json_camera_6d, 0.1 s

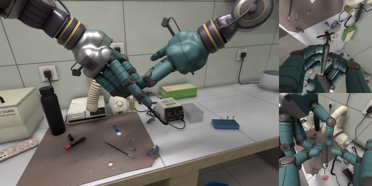R 14 -50 555, -73 41 55, 37 -44 82, 38, tips 0 -35 208, 37 161 210, 0 32 211, -37 164 206. L -17 -45 561, 68 47 56, -8 -72 69, 20, tips 0 23 232, 37 -20 234, 0 -25 233, -37 -124 232. Camera 1198, -4 -93 -38
{"right": {"position": [0.014, -0.050, 0.555], "rotation": [-0.576, -0.800, -0.169, 0.373, -0.441, 0.816], "gripper": 0.038, "thumb": [0.000, -0.035, 0.208], "index": [0.037, 0.161, 0.210], "middle": [0.000, 0.032, 0.211], "ring": [-0.037, 0.164, 0.206]}, "left": {"position": [-0.017, -0.045, 0.561], "rotation": [-0.725, 0.517, 0.455, -0.075, -0.716, 0.694], "gripper": 0.020, "thumb": [0.000, 0.023, 0.232], "index": [0.037, -0.020, 0.234], "middle": [0.000, -0.025, 0.233], "ring": [-0.037, -0.124, 0.232]}}

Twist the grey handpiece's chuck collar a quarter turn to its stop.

{"right": {"position": [0.010, -0.048, 0.557], "rotation": [-0.582, -0.796, -0.167, 0.376, -0.446, 0.812], "gripper": 0.038, "thumb": [0.000, -0.035, 0.208], "index": [0.037, 0.166, 0.205], "middle": [0.000, 0.032, 0.211], "ring": [-0.037, 0.165, 0.206]}, "left": {"position": [-0.017, -0.046, 0.560], "rotation": [-0.724, 0.517, 0.456, -0.075, -0.717, 0.693], "gripper": 0.005, "thumb": [0.000, -0.001, 0.221], "index": [0.037, -0.005, 0.228], "middle": [0.000, 0.003, 0.221], "ring": [-0.037, -0.125, 0.232]}}
